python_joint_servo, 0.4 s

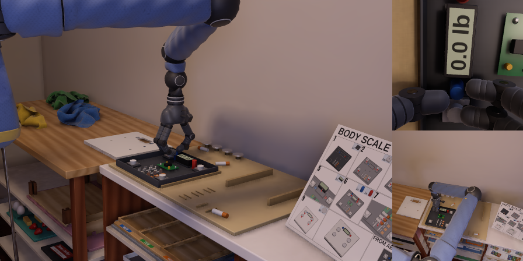R joints 94 15 -114 93 -66 3 -13, 759 17 43, 0 0 -100, -100 -1 0, 13, tips 0 -20 159, 15 17 161, -15 14 159. Torso joints 805. Base. Camera -240 -1405 588, 59 77 -26, 80 -61 2
arm.servo_j([1.639, 0.270, -1.996, 1.624, -1.160, 0.044, -0.232])
arm.gripper.move(0.013)
arm.move_thumb(0.000, -0.020, 0.159)
arm.move_index(0.015, 0.017, 0.161)
arm.move_middle(-0.015, 0.014, 0.159)
torso.move(0.805)
base.move(0.000, 0.000, 0.000)

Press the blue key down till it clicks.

arm.servo_j([1.645, 0.275, -1.994, 1.641, -1.163, 0.032, -0.221])
arm.move_thumb(0.000, -0.019, 0.159)
arm.move_middle(-0.015, 0.017, 0.160)
